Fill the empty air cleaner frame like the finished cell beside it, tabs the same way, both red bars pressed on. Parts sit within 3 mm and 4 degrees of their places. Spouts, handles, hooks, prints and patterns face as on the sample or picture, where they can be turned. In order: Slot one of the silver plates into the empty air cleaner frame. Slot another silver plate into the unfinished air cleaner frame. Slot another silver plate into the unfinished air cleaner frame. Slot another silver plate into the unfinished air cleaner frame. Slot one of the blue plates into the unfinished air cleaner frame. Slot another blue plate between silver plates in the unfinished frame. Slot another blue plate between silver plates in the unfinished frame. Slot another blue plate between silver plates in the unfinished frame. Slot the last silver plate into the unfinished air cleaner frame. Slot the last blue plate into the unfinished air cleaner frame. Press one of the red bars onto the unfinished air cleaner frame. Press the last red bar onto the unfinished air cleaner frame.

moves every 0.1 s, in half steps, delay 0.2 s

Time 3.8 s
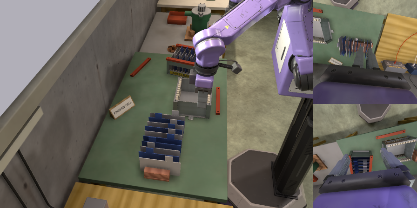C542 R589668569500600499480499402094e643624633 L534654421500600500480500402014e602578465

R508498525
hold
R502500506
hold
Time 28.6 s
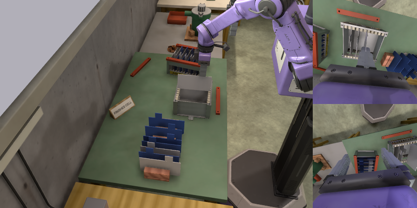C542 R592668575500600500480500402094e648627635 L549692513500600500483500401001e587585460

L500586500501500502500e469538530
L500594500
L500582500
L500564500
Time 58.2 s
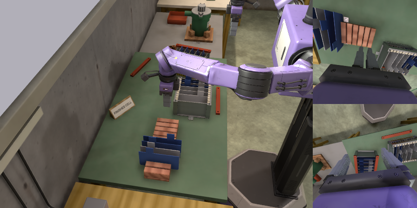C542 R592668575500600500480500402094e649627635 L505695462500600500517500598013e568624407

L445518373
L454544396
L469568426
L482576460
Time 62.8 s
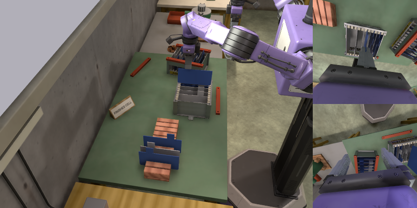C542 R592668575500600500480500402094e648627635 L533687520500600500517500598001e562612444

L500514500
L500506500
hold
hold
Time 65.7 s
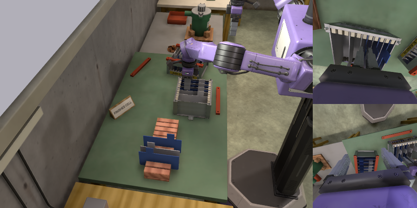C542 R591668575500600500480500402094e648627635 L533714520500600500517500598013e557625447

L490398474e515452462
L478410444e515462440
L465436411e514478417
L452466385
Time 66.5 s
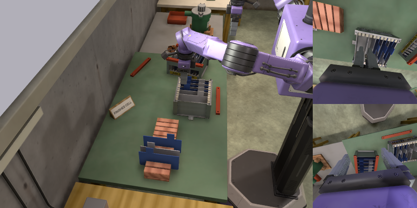C542 R591668575500600500480500402094e648627635 L524695500500600500517500598013e562617426

L444500365e526522419
L444500365e527526422
L444500363
L444500365
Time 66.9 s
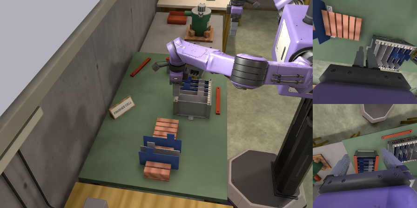C542 R592668575500600500480500402094e649627635 L516695481500600501517499598013e565619416

L444502365
L444500365
L444500365e519526462
L444500365
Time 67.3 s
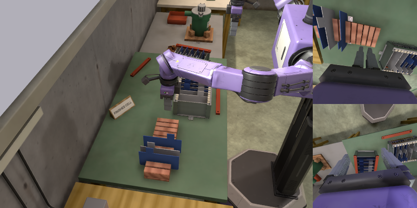C542 R592668575500600500480500402094e649627635 L506695457500600500517500598013e570624404

L444502365
L445504367
L451522382
L461548406
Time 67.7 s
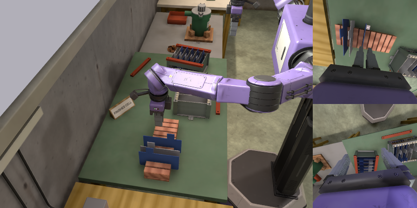C542 R592668575500600500480500402094e649627635 L497695435500600500517499598013e572627400

L474570439
L486576469
L493568488
L499556498
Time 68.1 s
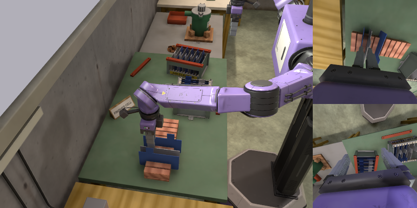C542 R591668575500600500480500402094e648627635 L490703420501600500517499598013e570632400

L500542500
L501528502
L500516500
hold
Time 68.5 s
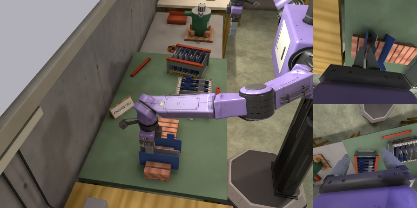C542 R592668575500600500480500402094e648627635 L490712420500600500517500598013e569635401

hold
hold
hold
hold
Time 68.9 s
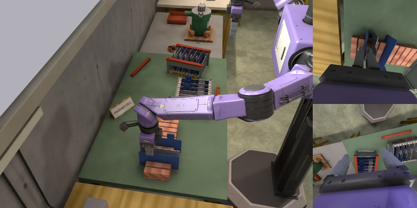C542 R592668575500600500480500402094e648627635 L490713420500600500517500598013e569635401

L500500500500500500487
hold
hold
hold
L500490500
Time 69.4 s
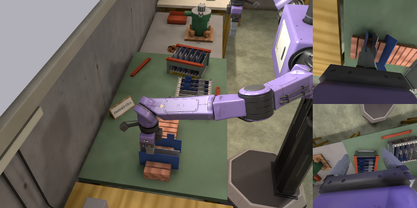C542 R591668575500600500480500402094e648627635 L490713420500600500517500598001e569635401

L500474500e506498493
L500442500
L500404500
L501372504
L506358509
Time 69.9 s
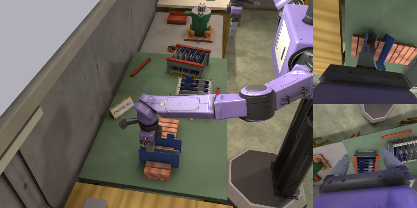C542 R591668575500600500480500402094e648627635 L490708420500600500517500598001e569635401

L514366531
L528388560500500500500
L541422593
L553456617e508470503
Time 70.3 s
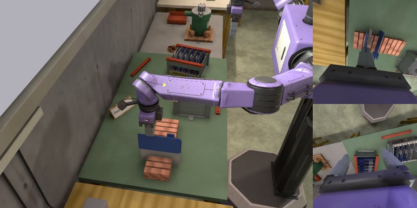C542 R591668575500600500480500402094e648627635 L492685423499600500517500598001e572625400

L559480632e501480508
L561494637
L560498640
L562500639
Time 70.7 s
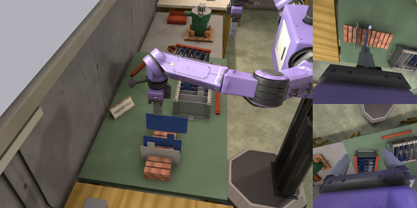C542 R592668575500600500480500402094e648627635 L499679440499600500517500599001e574621400

L562500641
L563500638
L562500639e477476556
L562500639e476478563
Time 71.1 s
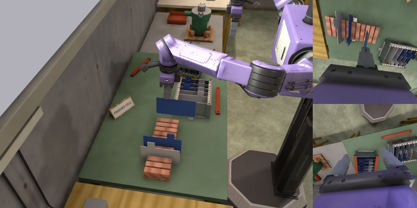C542 R591668575500600500480500402094e648627635 L510679465499600500517501599001e571615407

L562500639e475478572
L562500639e476478581
L561502637
L561504637
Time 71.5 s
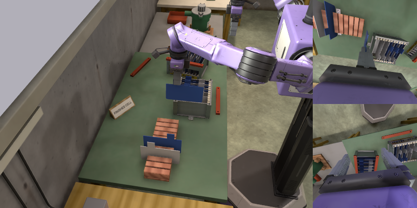C542 R591668575500600500480500402094e648627635 L520679487499600500517500599001e567612419

L555520622
L545544598
L530560565
L516560535
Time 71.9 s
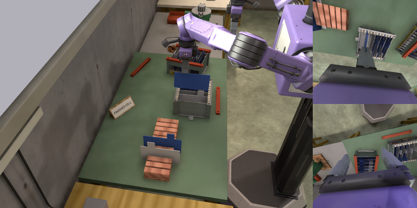C542 R592668575500600500480500402094e648627635 L529682508500600499517501598001e564609433

L505548513
L501530502
L500516500
L500506500
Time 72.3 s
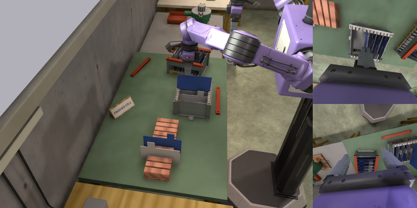C542 R591668575500600500480500402094e648627635 L531690512500600500517500599001e562612437

hold
hold
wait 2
L502512499e495512498
L502528499
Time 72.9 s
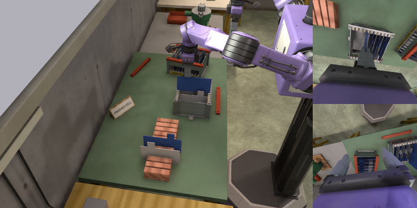C542 R591668575500600500480500402094e648627635 L531691512500600500517500598001e562613437

L502550499
L499568498
L500586500
L500594500
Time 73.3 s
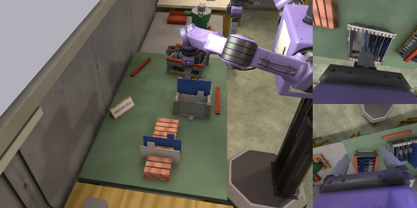C542 R592668575500600500480500402094e648627635 L532696512500600500517500598001e561615437

L500584500
L500564500e488538507
L499542498e493526503
L500524500e496518500
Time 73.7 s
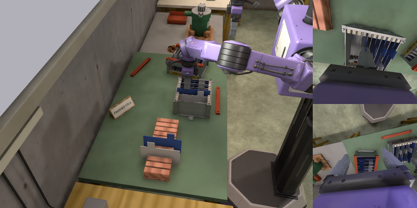C542 R591668575500600500480500402094e648627635 L532710512500600500517500598001e558621440

L500512500
hold
hold
hold
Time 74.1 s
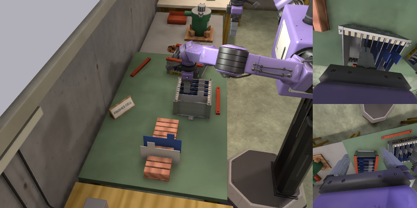C542 R592668575500600500480500402094e648627635 L532714512500600500517500598001e557625440

L500500500500498500512
hold
hold
hold
L500492500
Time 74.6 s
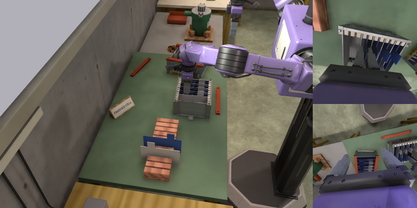C542 R591668575500600500480500402094e648627635 L531715512500600500516500599013e557625440

L500476500
L499446498
L498412494
L490398476
L477408447e518466443
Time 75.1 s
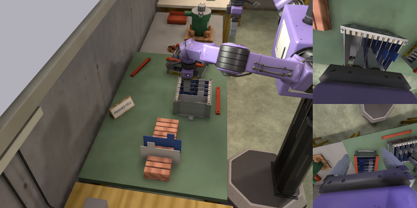C542 R591668575500600500480500402094e648627635 L531710512500600500516500599013e558623440

L462436416e518482426
L450466391e517500414
L442486377
L439496369
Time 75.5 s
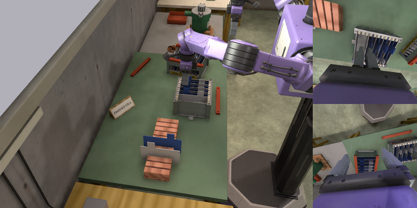C542 R592668575500600500480500402094e649627635 L526695501499600500517500599013e562616429

L439498369
L441500368
L441500368e524526430
L441502368
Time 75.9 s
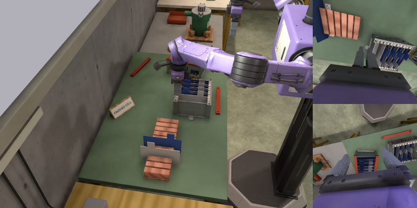C542 R592668575500600500480500402094e648627635 L516695480500600500516500599013e565618415

L441502368
L439502369
L439500369
L439500369
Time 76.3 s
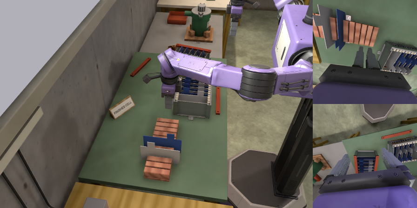C542 R591668575500600500480500402094e649627635 L507695459500600500516500599013e569622406

L442502370e511526474
L442506370
L448524385
L458550411
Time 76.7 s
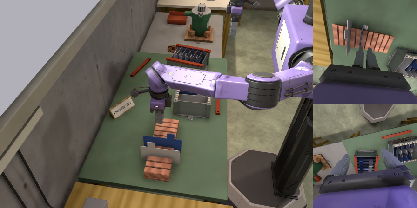C542 R592668575500600500480500402094e649627635 L497695439500600500517500599013e571626401

L473570444
L487576473
L496568489
L499556498
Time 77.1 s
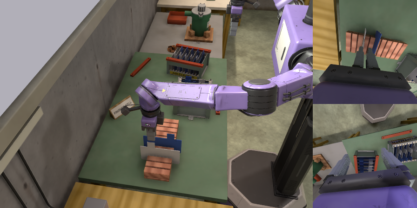C542 R591668575500600500480500402094e648627635 L492703427500600500516500599013e570630401

L500540500
L501526502
L501516502
hold
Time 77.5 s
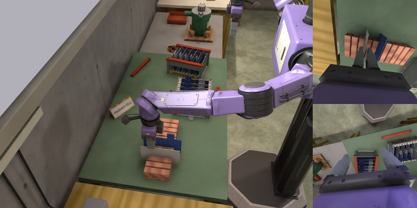C542 R591668575500600500480500402094e648627635 L491712426500600500516500599013e568634402

hold
hold
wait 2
L500498500500500500487
hold
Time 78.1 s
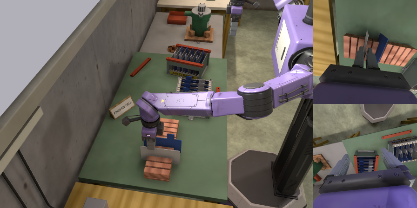C542 R591668575500600500480500402094e648627635 L491713426500600500516500599013e568634402

hold
hold
L500490500
L500476500
L500446500
